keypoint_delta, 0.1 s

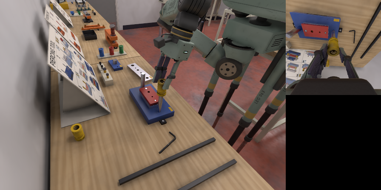R 76 297 436, -25 96 -14, 50 0 -86, 34. Base. Camera 477, 2 64 77, 100 -3 0

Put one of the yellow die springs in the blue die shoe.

R502507500505500490493500511 B500500500
